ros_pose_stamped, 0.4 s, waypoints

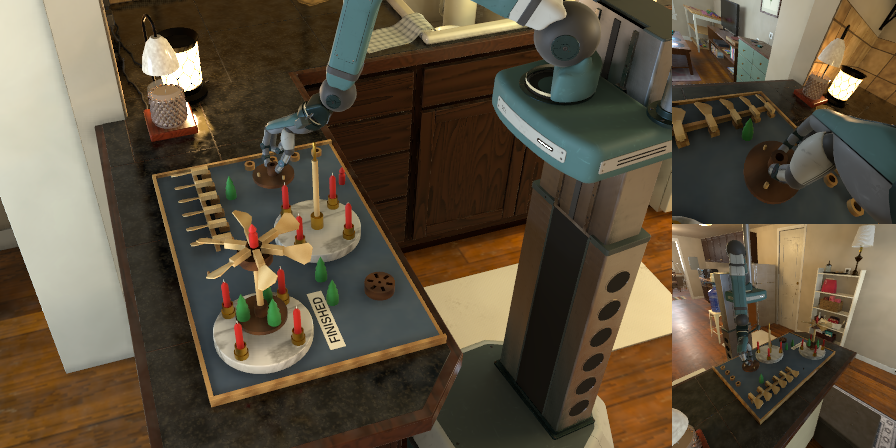R 515 -344 996, 34 15 -93, 40 -92 0, 7, tips 14 32 124, 15 65 125, 7 43 69. Base. Camera 955 994 2008, -31 -70 -65, -91 41 -1
pose: {position: {x: 0.5148, y: -0.3444, z: 0.9964}, orientation: {x: -0.961, y: -0.198, z: -0.186, w: 0.039}}
gripper: {position: 0.0070}
thumb: {thumb_x: 0.0144, thumb_y: 0.0321, thumb_z: 0.1235}
index: {index_x: 0.0152, index_y: 0.0649, index_z: 0.1248}
middle: {middle_x: 0.0067, middle_y: 0.0434, middle_z: 0.0692}
base: {forward: 0.0000, left: 0.0000, turn_left: 0.000}

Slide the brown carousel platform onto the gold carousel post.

pose: {position: {x: 0.5122, y: -0.3248, z: 1.0892}, orientation: {x: -0.959, y: -0.210, z: -0.187, w: 0.041}}
gripper: {position: 0.0000}
thumb: {thumb_x: 0.0164, thumb_y: 0.0493, thumb_z: 0.1174}
index: {index_x: 0.0180, index_y: 0.0468, index_z: 0.1185}
middle: {middle_x: 0.0068, middle_y: 0.0434, middle_z: 0.0648}
